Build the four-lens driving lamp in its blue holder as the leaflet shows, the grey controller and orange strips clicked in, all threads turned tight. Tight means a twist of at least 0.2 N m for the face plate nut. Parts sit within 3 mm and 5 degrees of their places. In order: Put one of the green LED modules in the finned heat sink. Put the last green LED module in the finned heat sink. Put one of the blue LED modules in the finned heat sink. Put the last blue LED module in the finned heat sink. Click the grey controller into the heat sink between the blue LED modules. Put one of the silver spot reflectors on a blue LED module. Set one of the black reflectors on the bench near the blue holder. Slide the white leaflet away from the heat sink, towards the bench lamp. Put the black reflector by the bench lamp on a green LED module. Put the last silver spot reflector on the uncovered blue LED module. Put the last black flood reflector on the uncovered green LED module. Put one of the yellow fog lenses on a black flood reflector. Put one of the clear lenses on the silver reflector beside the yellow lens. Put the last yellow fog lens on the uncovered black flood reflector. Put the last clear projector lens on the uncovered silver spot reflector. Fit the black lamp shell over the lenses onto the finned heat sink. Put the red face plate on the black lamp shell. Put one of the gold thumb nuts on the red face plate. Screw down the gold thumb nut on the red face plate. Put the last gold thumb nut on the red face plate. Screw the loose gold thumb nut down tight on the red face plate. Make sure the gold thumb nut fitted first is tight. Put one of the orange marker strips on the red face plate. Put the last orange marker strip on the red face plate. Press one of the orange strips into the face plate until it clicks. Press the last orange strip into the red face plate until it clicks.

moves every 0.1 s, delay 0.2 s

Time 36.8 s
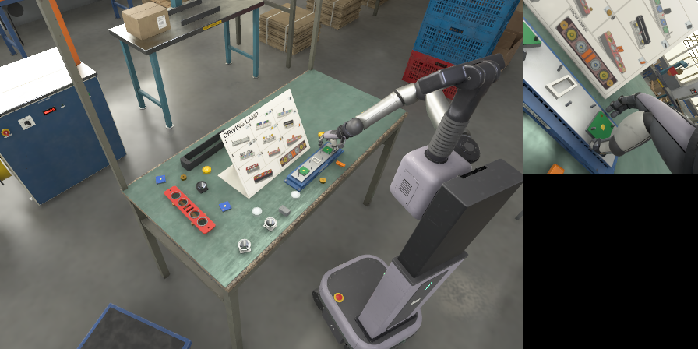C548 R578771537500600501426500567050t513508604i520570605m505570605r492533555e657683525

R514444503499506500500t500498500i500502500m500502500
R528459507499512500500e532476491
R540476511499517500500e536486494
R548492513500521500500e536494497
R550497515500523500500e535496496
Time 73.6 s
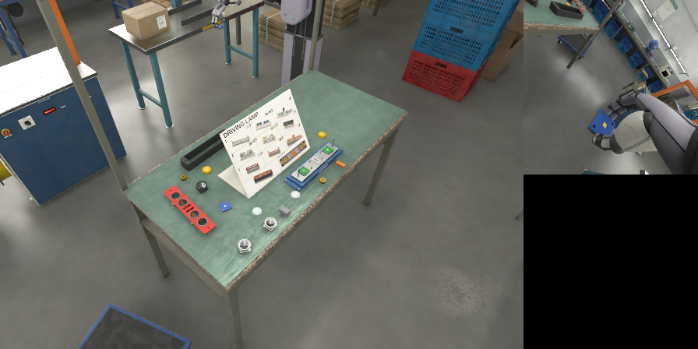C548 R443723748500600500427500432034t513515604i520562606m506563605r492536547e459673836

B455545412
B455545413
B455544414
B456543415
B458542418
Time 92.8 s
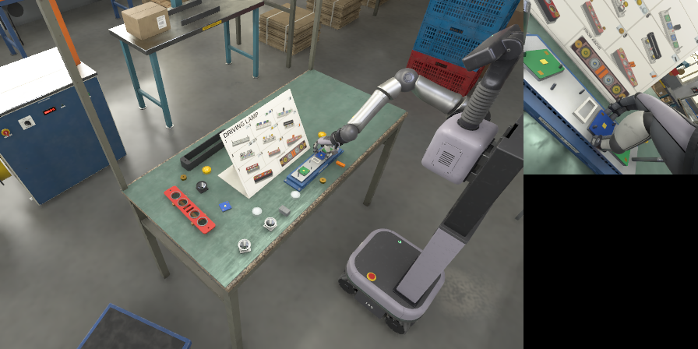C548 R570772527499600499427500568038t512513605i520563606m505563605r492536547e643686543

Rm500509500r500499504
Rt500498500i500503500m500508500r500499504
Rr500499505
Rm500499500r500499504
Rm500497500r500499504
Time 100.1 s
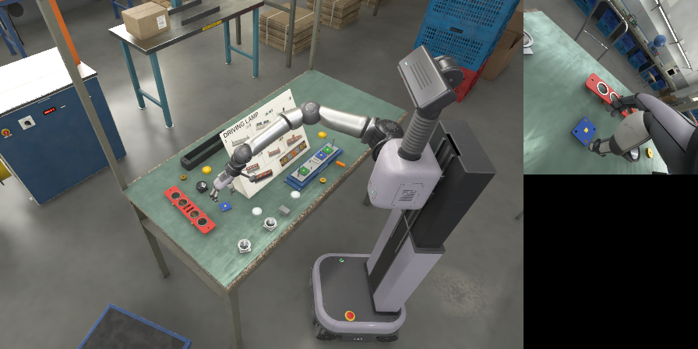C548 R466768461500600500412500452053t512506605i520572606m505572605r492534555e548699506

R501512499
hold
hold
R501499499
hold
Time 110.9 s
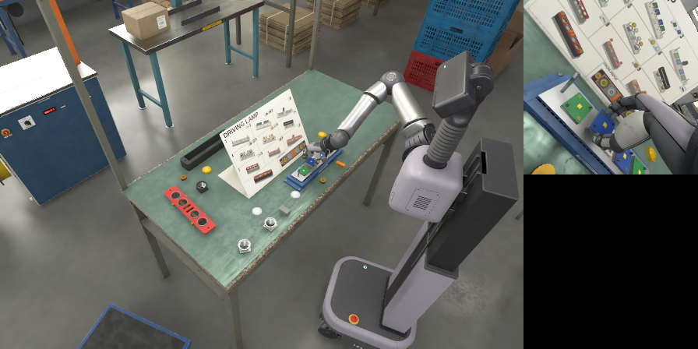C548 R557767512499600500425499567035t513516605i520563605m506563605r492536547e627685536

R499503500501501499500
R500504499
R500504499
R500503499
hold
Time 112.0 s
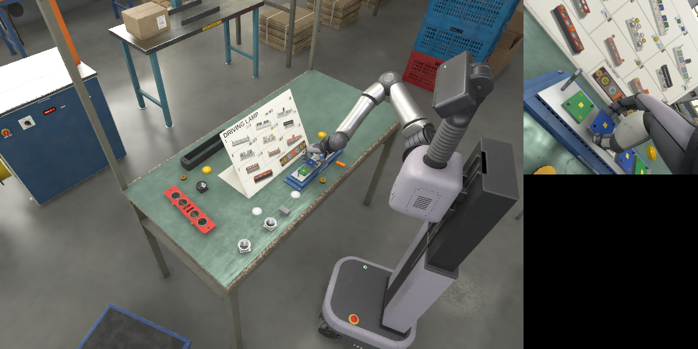C548 R557769512500600502426499568035t513516605i520563605m506563605r492536547e625685535

hold
hold
R500500499
hold
hold
Rt501512498i500495499m499493498
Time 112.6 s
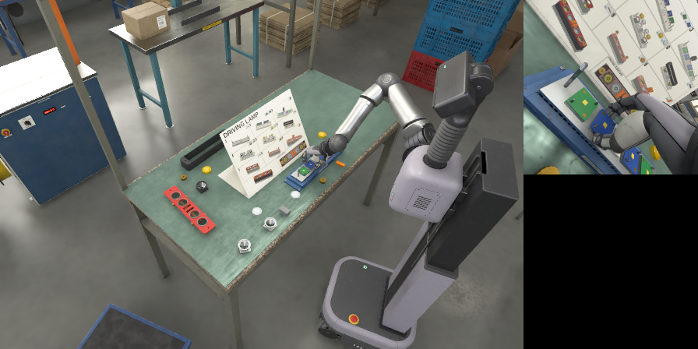C548 R557772512500600502426499568035t513516605i520564605m505563605r492536547e624686535

Rt501500500i500499500m500499500
Rt500499500i500502500m500501500
Rt500498500i500503500m500503500
Rt500497500i500504500m500504500
Rt500493500i500506500m500506500r500499502
Ri500504500m500504500r500499504
Rt500497500i500502500r500499504
Rr500499505
Rr500499504
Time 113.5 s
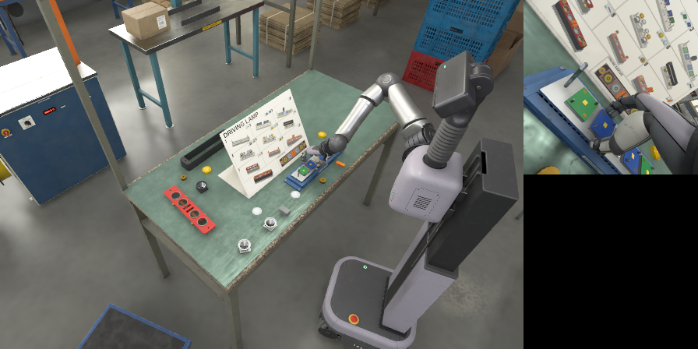C548 R557772512500600502427499568050t513508605i520570606m506570605r492535549e624686535

Rr500499504
hold
hold
R500493499
R500485499
R500470499
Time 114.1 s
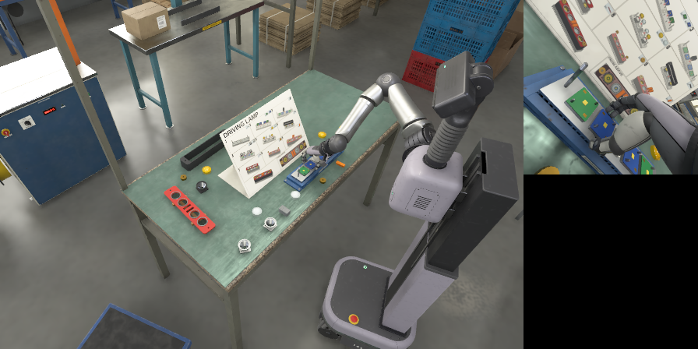C548 R557772512500600502427499568050t513508605i520570606m505570605r492533555e624686535

R499458497499500500500e519486500
R493451487e510481496
R487454475499500500500t500497500i500503500m500503500
R479468459
R473484448
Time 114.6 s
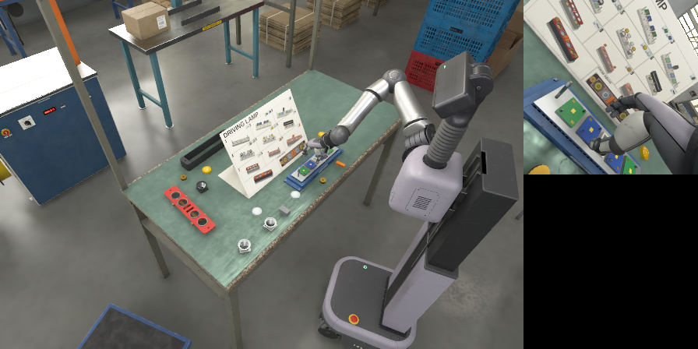C548 R556760511500600501427500568050t513508605i520570606m505570605r492534555e629681535

R470496442
R468499440500499500500e443493465
R469500440
R469500440
R470500440
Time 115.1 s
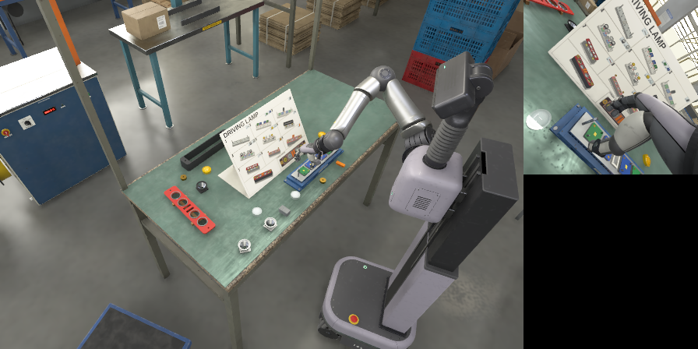C548 R545752491501600501427500568055t513506605i520573606m506573605r492534555e610673523

R470500440e458506455
R470502442e462510455
R472507445e466515456
R478518457499499501500
R486530470
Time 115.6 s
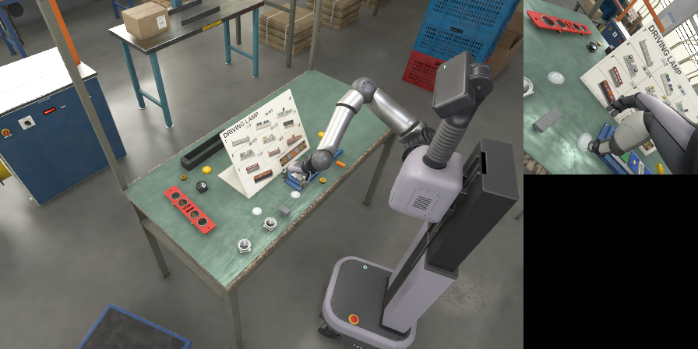C548 R532752465501600501426500567055t513506605i520573606m506573605r492534555e590674504

R493538485
R497539494
R499533499
R501524500e494516497
R501514500
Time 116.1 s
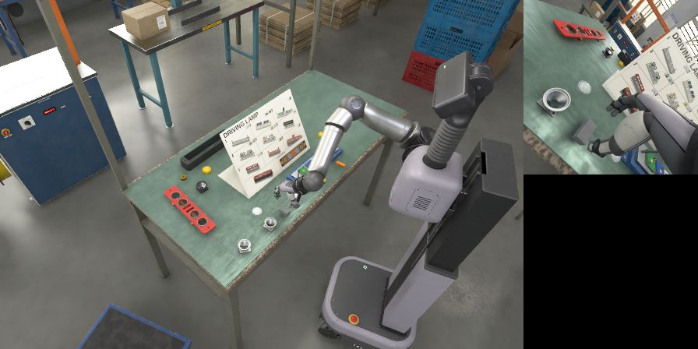C548 R525764453500600500426500567055t513505605i520573606m506573605r492534555e580683492

hold
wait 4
R501499500
hold
R501499500
hold
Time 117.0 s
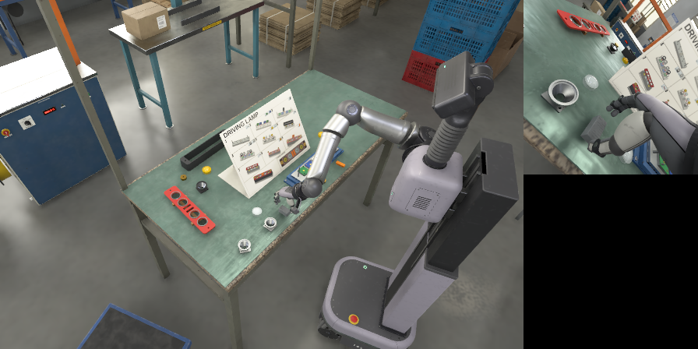C548 R525771453500600500426500567055t513505605i520573606m506573605r492534555e579687491

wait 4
R501503499
R501507499501499500500
R501511499
R501513499
R501513499
R501511499
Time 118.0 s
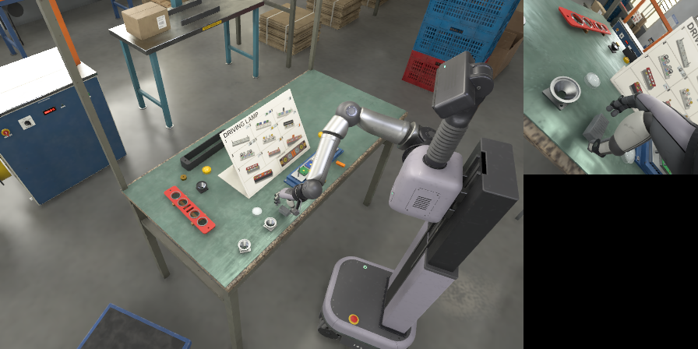C548 R526773453500600501425500566055t513505605i520573606m506573605r492534555e578688491

hold
hold
hold
Rt500504500i500497500m500496500
Ri500496500m500495500
Rt500504500i500496500m500495500
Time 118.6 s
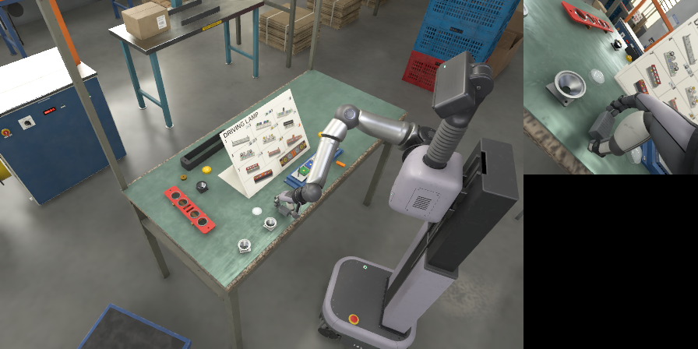C548 R526777453500600501425500566055t513505605i520573606m506573605r492534555e578690490

Rt499504500i500495500m500495500
Rt499504500i500495500m500495500
Rt500504500i500495500m500495500
Rt500504500i500495500m500495500
Rt500499500i500494500m499500500
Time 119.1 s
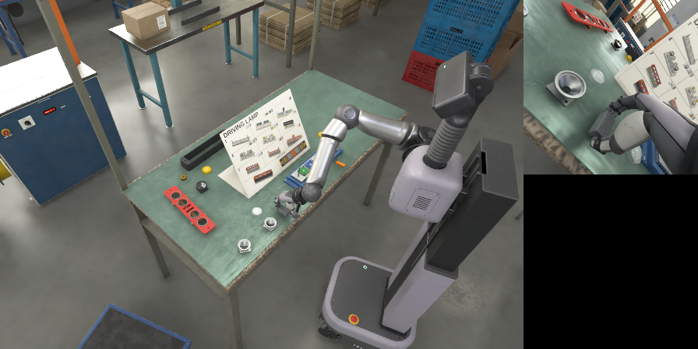C548 R526777453500600501425500566043t513511605i520567606m505566605r492534555e578690490

Rt500507499i500497499m500497499
Rt502522495i499491498m500491497r500501498
Rt503535489i498486496m500485494r500500497
Rt504536488i498483496m499483494
Rt504536487i498480495m499481493r500500498
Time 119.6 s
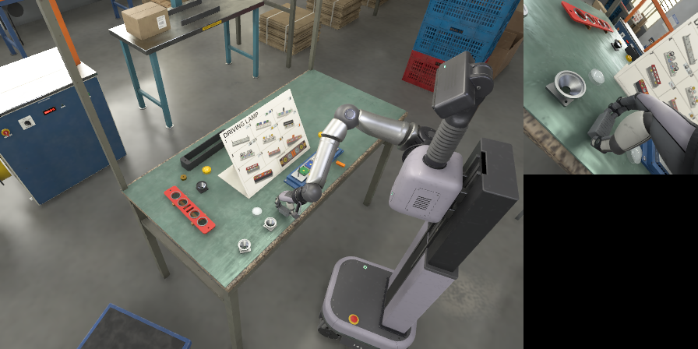C548 R526777453500600501425500566038t512513604i520563605m505563605r492534555e578690490

Rr500500498
Rr500500498
Rr500500498
hold
Rr500500498
hold
R501495499
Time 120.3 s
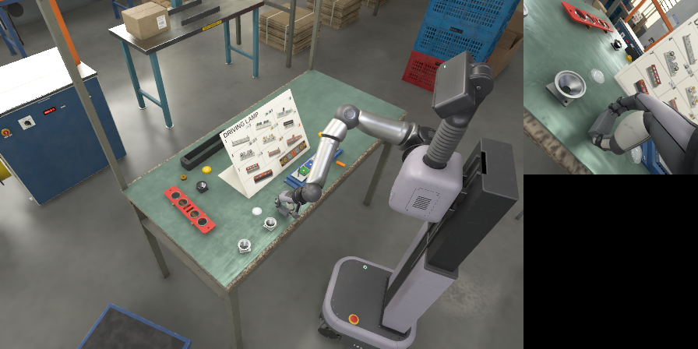C548 R526777453500600501425500566036t513514604i520563605m505563605r492534550e578690490

R501488499t503536487m499482494r500501499
R500475500
R500462500e508480508
R501451500e511475510
R503446502r500501499e514473513
R509450513e519471520
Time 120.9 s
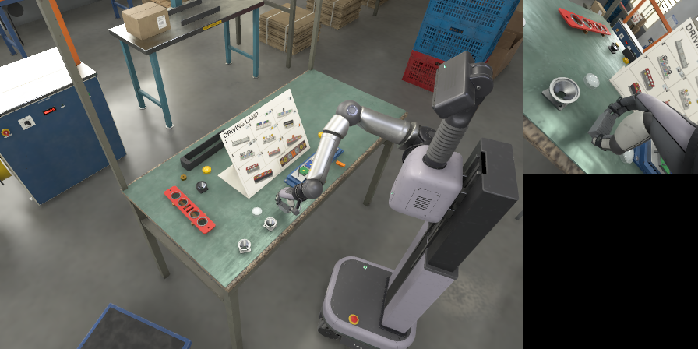C548 R526770453500600501425499566036t513514604i520563605m504563605r492535548e579686491

R516460527
R523475540
R527488547
R529496550e535493543
R530499551e538497543
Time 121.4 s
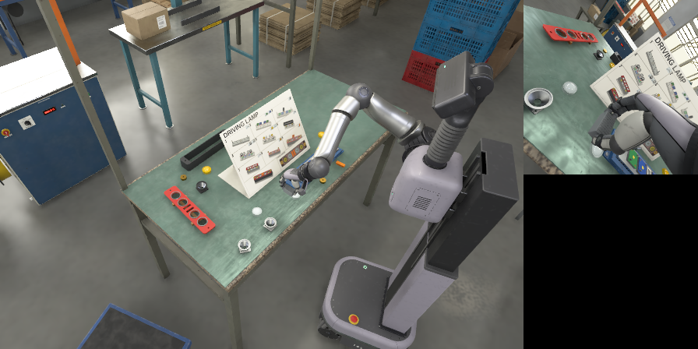C548 R530751461500600501425499566036t513514604i520563605m504563605r492536547e588674501

R530500551e541500542
R530500551e545501540
R530500551
R530499551
R530499551
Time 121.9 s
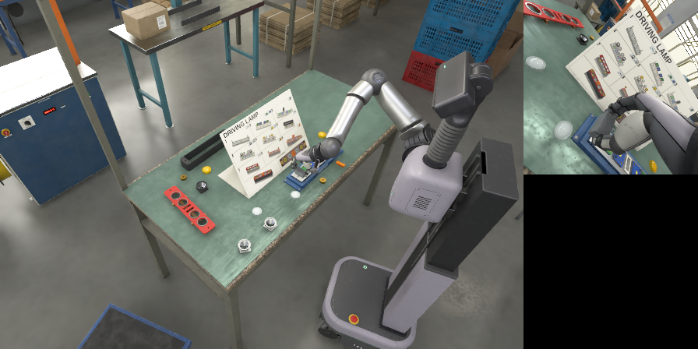C548 R543750483500600500425499566036t513514604i520563605m504563605r492536547e605672519

R530499550
R529499551e561521527
R528501550e561527523
R525511544e551531517
R521522535500500499500
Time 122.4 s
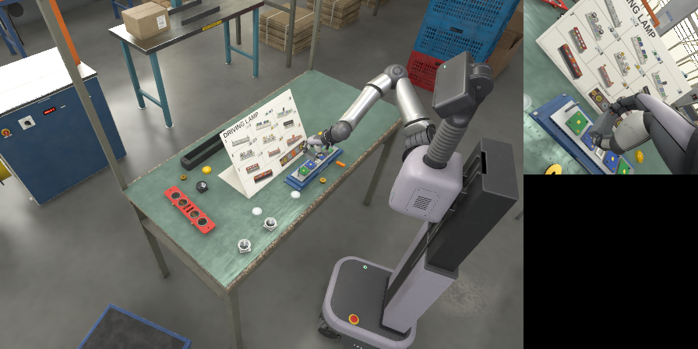C548 R556750506500600500425499566036t513514604i520563605m504563605r492536547e629677533

R513532521
R506535510
R502531503500501500500
R500523500
R500512499
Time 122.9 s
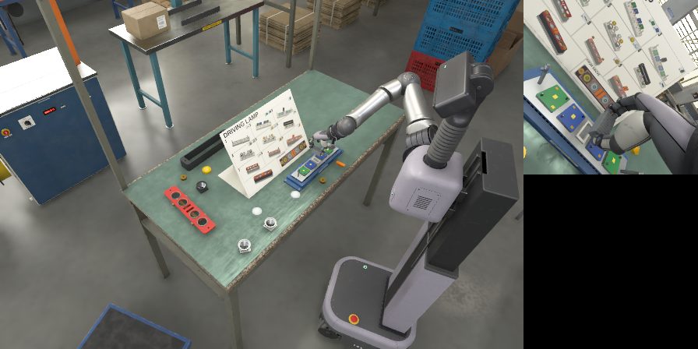C548 R564759520500600500425500566036t513514604i520563605m504563605r492536547e643688538

Rt502536487
hold
hold
hold
hold
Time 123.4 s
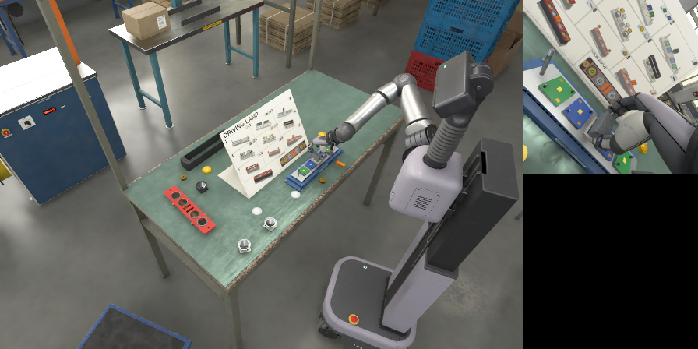C548 R564766520500600500425500567036t512514604i520563605m504563605r492536547e641689538

hold
R499499499
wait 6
R500502498
R500505498500501500500
R500508498
R500509499
R500509499
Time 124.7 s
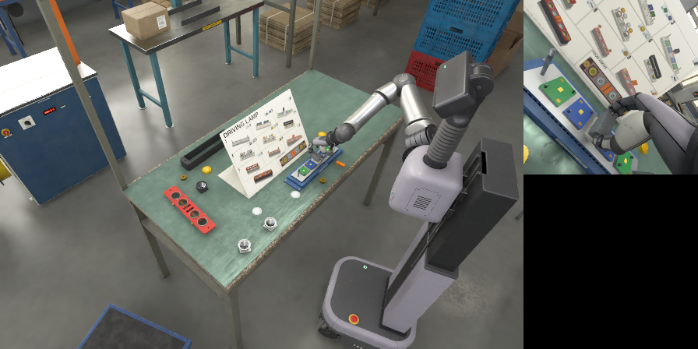C548 R564766520500600500425500567036t511514604i520563605m504563605r492536547e640689538

R500511499
R500513499
R500514500
R501512500499500499500
R501510499t506537487
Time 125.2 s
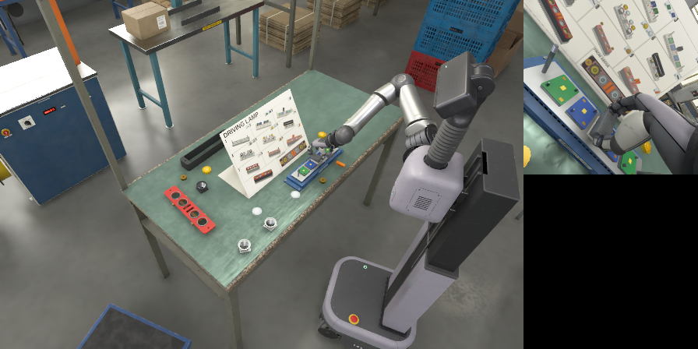C548 R563769520499600500426499567036t511514604i519562605m504563605r492536547e638689538

R501508500
R501505499
R501502499
R501500499
R501500499
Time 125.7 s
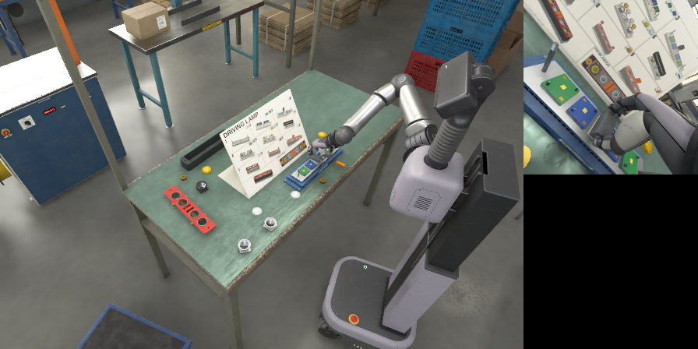C548 R563769520499600500426500567036t510514604i519562605m504562605r492536547e638689538

R500500499
hold
hold
R500499499
R500498499
R500497499
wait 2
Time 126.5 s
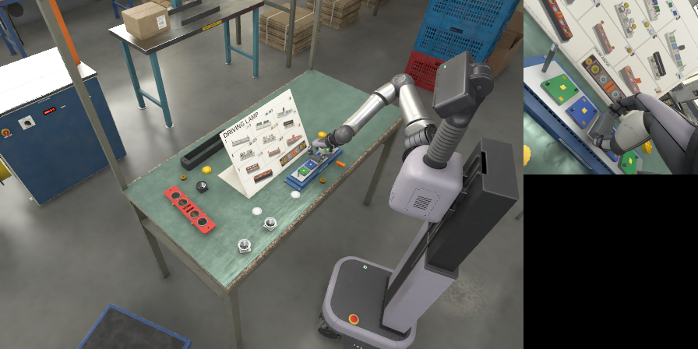C548 R563769520500600499426501567036t511514604i519562605m504563605r492536547e639689538

Rt503528492i499486497m500486496
Rt501510499i500495499m500495499
Rt500499500i500501500m500501500
Rt500498500i500502500m500502500
Rt500498500i500503500m500503500
Rt500497500i500504500m500504500
Rt501493500i500508500m500508500r500499504
Rt501495500i500505500m501505500
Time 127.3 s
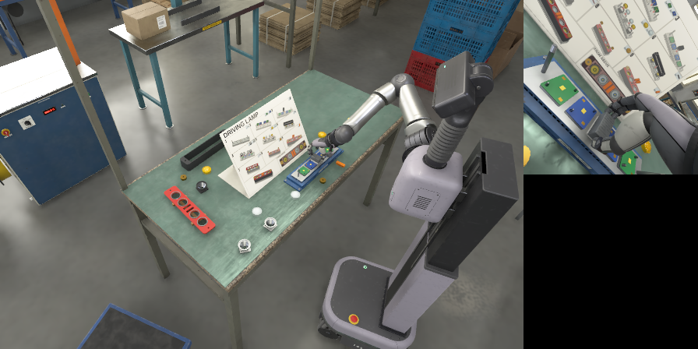C548 R563768520500600499426501567041t511511605i520565605m504565605r492536547e639689538

Rt501498500r500500505
Rt501501500r500499505
hold
R500500499
Rr500500501
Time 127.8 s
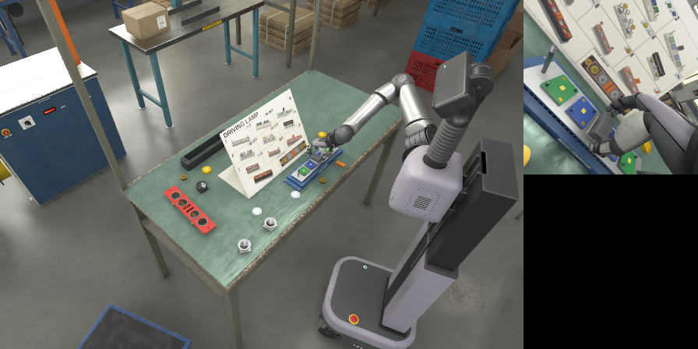C548 R563768520500600499426501567052t512506605i520571605m505571605r492535553e639689538

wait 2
R500493499
R500484499
R499468497
R497457494501498500500t500497500i500504500m500504500
R490459483501491500500
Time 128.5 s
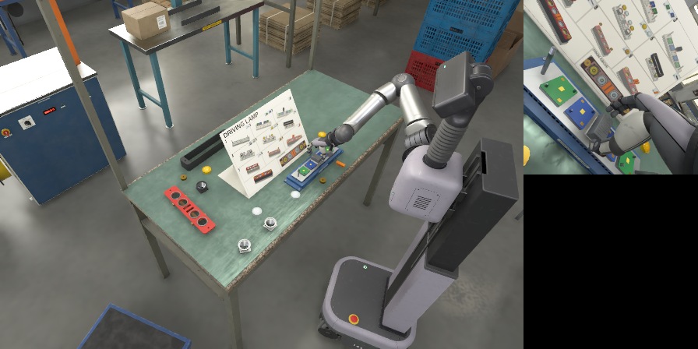C548 R563766520500600499426501567052t512507605i520571605m505571605r492534555e640688538

R483470471500484500500
R477484462500479500500e477484494
R474493458500477500500e470486492
R473498457500477500500e466488491
R473499457500477500500
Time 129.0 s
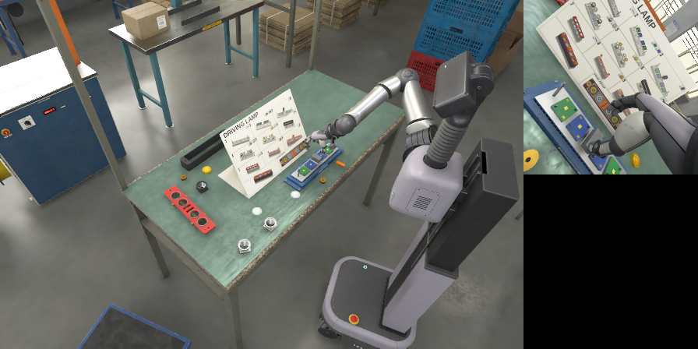C548 R559752512500600500417500555058t512504605i520575605m505575605r492534555e639682536

R474499457500477500500
R474499458500476500500
R474500457499476500500
R474500458499477501500
R474499457499477501500
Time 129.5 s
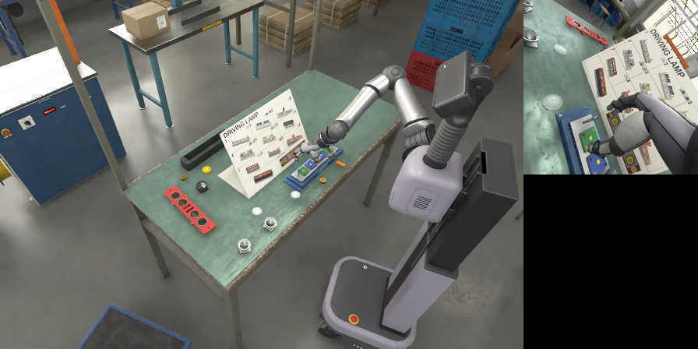C548 R547752494501600501403500524058t512504605i520575605m505575605r492534555e624676531

R474499458500477501500
R474499457500477500500
R474499457500477500500e468501479
R474499457499477500500
R474499458499477501500
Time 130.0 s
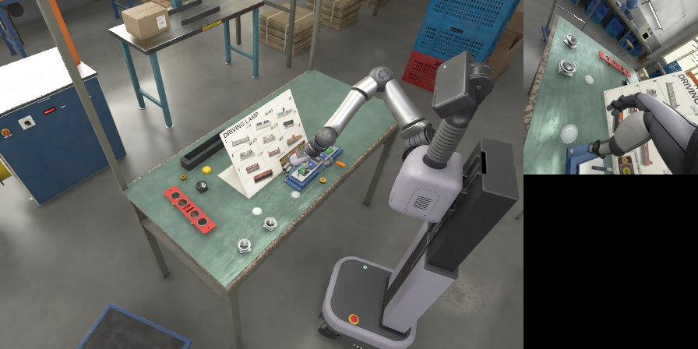C548 R536752476500600500401500489058t512504605i520575605m505575605r492534555e609674523

R474499458500477501500
R474499457500476501500
R474500457500476500500e471523481
R474500458500476500500e471531482
R475501459500477500500e472534480
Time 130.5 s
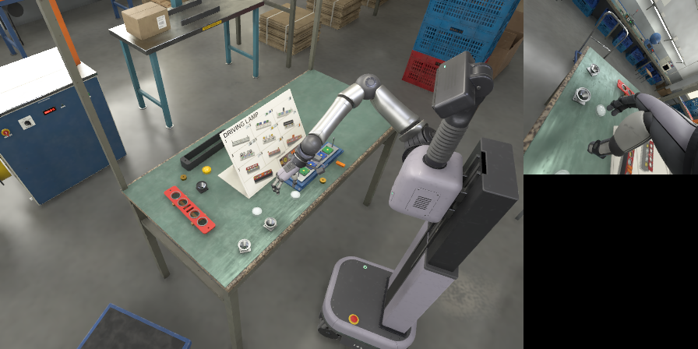C548 R524751458500600500411500455058t512504605i520575605m505575605r492534555e596676513

R476505460500478501500e473534476
R481518467499482501500e477536478
R487531477500487501500e482534481
R493540488e489530488
R497541495
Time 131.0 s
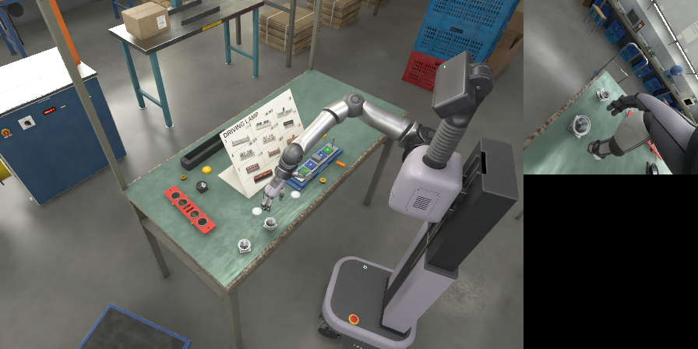C548 R513754441501600500430500429058t512504605i520575605m505575605r492534555e584690504

R500534498
R501526499
R501514500
hold
hold
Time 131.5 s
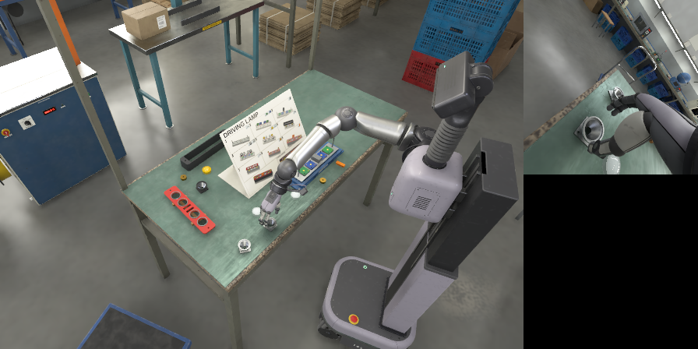C548 R512769437500600500434500425058t512504605i520575605m505575605r492534555e580700500

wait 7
R501500499
hold
hold
hold
R501504500499499500500
R501509500
R501513500
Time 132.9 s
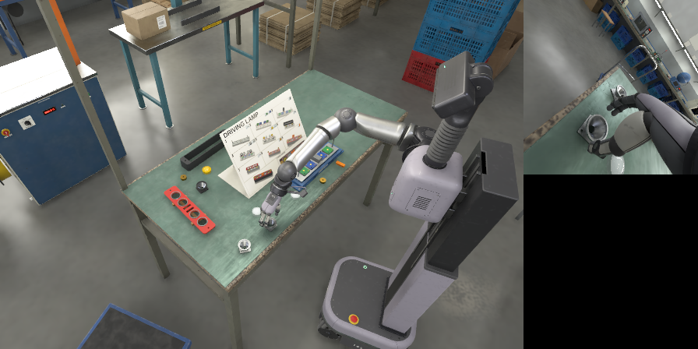C548 R512771438500600500434500425058t512504605i520575605m505575605r492534555e580701500

R501513500500499500500
R501509499
hold
hold
Rt500504500i500496500m500496500
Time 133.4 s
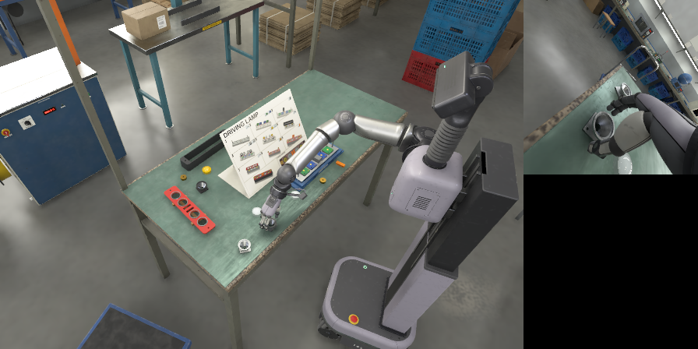C548 R512776438500600499435500424058t512504605i520575605m505575605r492534555e580704499

Rt500505500m500495500
Ri500496500m500495500
Rt500504500i500495500m500495500
Rt500504500i500495500m500495500
Rt500504500i500495500m500495500
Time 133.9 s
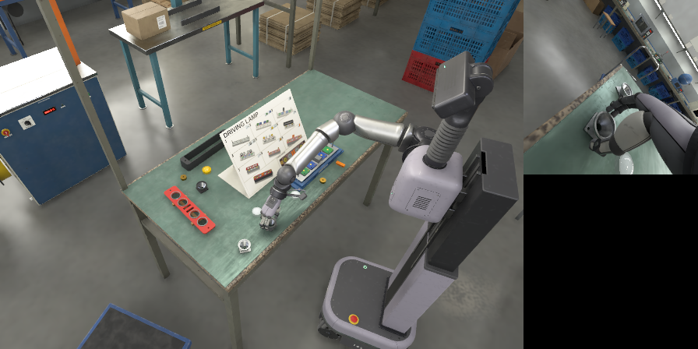C548 R512776438500600499435500424050t512508605i520571605m505571605r492534555e580705499

Rt500504500i500495500m500495500
Rt500499500i500495500m500500499
Rt500504499i500498499m500498499
Rt501515498i499494499m500493498r500500499
Rt502526494i499490498m500488497r500500497
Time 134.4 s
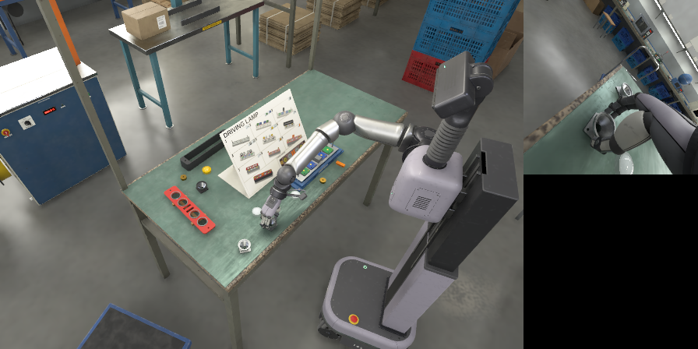C548 R512776438500600499435500424042t512510605i520565606m505566605r492534555e580705499

Rt503528494i499488498m500487497
Rt502528493i499486497m499485496
Rt502527493r500500498
Rr500500498
Rr500500498
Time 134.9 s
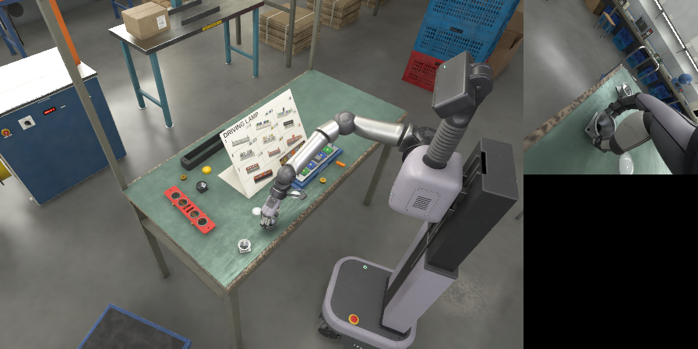C548 R512776438500600499435500424038t513513604i520564605m505565605r492534552e580705499

hold
Rr500500498
R500498499
R500494499
R500488499m501485496r500501498
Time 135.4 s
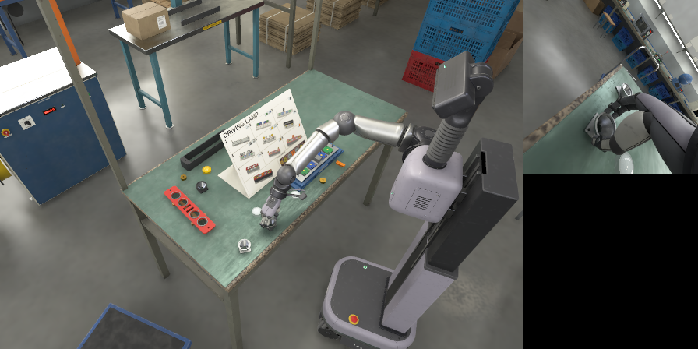C548 R512776438500600499435500424038t513513604i521563605m504565605r492534550e580705499

R501476500
R501464500e503483506
R501453500
R501447501500501500500r499501500
R506450507500505500500
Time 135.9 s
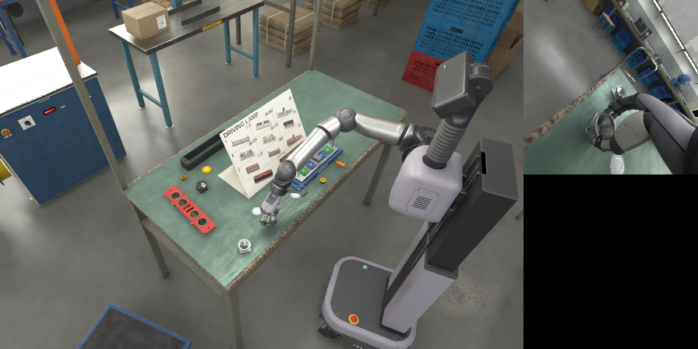C548 R512769438500600499435499424038t513513604i521563605m505565605r492535547e580701500

R510457516500510500500
R516472523500515500500e520466519
R518486528500518499500e521470518
R519496530500520499500e522473517
R519499531500520499500e522473514
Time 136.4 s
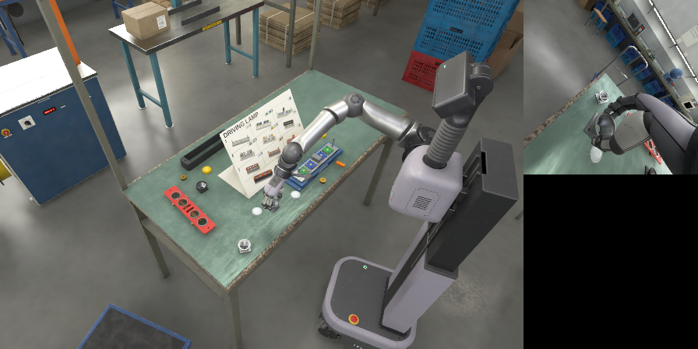C548 R514750442500600499428499430038t513513604i521563605m505565605r491536547e585687506

R519499531500520500500e522473512
R520499530501520500500e522475510
R520500530501520500500
R519500530500520500500
R519499530500520500500
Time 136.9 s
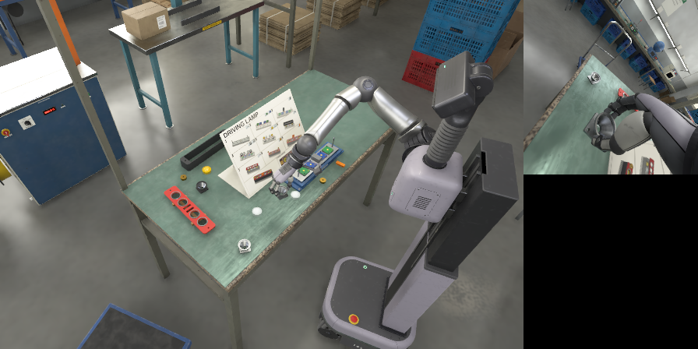C548 R523749456500600499411500454038t513513604i521563605m505565605r491536547e595675512

R519499530500520499500
R519499530500520499500
R519500531500520499500
R519500530500520500500e521500516
R519500530501520500500e521502516
